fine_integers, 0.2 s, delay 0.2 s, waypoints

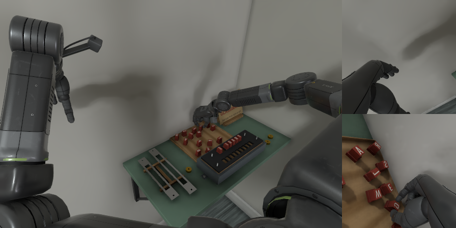R 627 -318 36, 12 -23 -97, 88 48 0, 9, tips 15 30 124, 15 64 125, 6 44 74, -10 40 66, -21 39 60. L 556 287 414, 0 0 -100, -100 0 0, 96, tips 15 12 123, 21 -106 124, 4 -106 125, -13 -107 122, -28 -104 102. Base. Camera 18 349 704, 66 -51 -56, -61 -79 0
62714,-31752,3585,14872,25012,-1949,890,1525,2989,12368,1530,6392,12505,615,4365,7415,-956,4013,6596,-2077,3902,5957,55578,28722,41352,22204,-22216,26,9600,1508,1200,12308,2107,-10565,12424,401,-10618,12530,-1251,-10691,12154,-2811,-10437,10222,0,0,0

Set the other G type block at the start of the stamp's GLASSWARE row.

62719,-31736,3115,14863,25005,-1948,1096,1521,2799,12376,1558,6541,12507,602,4304,7370,-958,4015,6603,-2131,3904,5976,55548,28658,41384,22203,-22199,-3,9600,1508,1200,12308,2107,-10565,12424,401,-10618,12530,-1251,-10691,12154,-2811,-10437,10222,-5,-10,-1
